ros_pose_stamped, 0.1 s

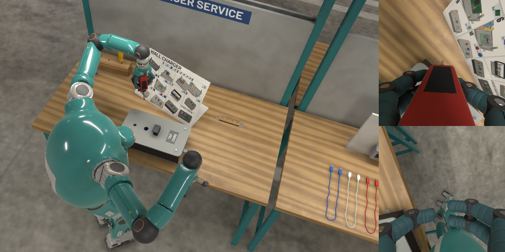R 291 -396 320, 1 0 -100, -83 -56 0, 15, tips 0 -17 129, 12 15 130, -12 15 130. L 362 265 256, 0 0 -100, 100 -7 0, 35, tips 0 25 144, 12 -27 146, -12 -27 146. Base. Camera -111 -962 1737, 32 49 -81, 89 -45 8
right_pose: {position: {x: 0.2914, y: -0.3962, z: 0.3202}, orientation: {x: -0.883, y: 0.470, z: -0.002, w: 0.002}}
right_gripper: {position: 0.0148}
right_thumb: {thumb_x: 0.0000, thumb_y: -0.0167, thumb_z: 0.1291}
right_index: {index_x: 0.0115, index_y: 0.0154, index_z: 0.1303}
right_middle: {middle_x: -0.0115, middle_y: 0.0149, middle_z: 0.1300}
left_pose: {position: {x: 0.3623, y: 0.2652, z: 0.2561}, orientation: {x: -0.731, y: -0.683, z: -0.001, w: 0.001}}
left_gripper: {position: 0.0348}
left_thumb: {thumb_x: 0.0000, thumb_y: 0.0253, thumb_z: 0.1444}
left_index: {index_x: 0.0115, index_y: -0.0266, index_z: 0.1460}
left_middle: {middle_x: -0.0115, middle_y: -0.0266, middle_z: 0.1463}
base: {forward: 0.0000, left: 0.0000, turn_left: 0.000}

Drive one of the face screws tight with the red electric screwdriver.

right_pose: {position: {x: 0.2912, y: -0.3967, z: 0.3201}, orientation: {x: -0.883, y: 0.470, z: -0.002, w: 0.002}}
right_gripper: {position: 0.0146}
right_thumb: {thumb_x: 0.0000, thumb_y: -0.0162, thumb_z: 0.1292}
right_index: {index_x: 0.0115, index_y: 0.0152, index_z: 0.1301}
right_middle: {middle_x: -0.0115, middle_y: 0.0144, middle_z: 0.1300}
left_pose: {position: {x: 0.3854, y: 0.2171, z: 0.2591}, orientation: {x: -0.776, y: -0.630, z: 0.002, w: -0.002}}
left_gripper: {position: 0.0199}
left_thumb: {thumb_x: 0.0000, thumb_y: -0.0167, thumb_z: 0.1195}
left_index: {index_x: 0.0115, index_y: 0.0104, index_z: 0.1301}
left_middle: {middle_x: -0.0115, middle_y: 0.0093, middle_z: 0.1294}
base: {forward: 0.0000, left: -0.0001, turn_left: 0.000}
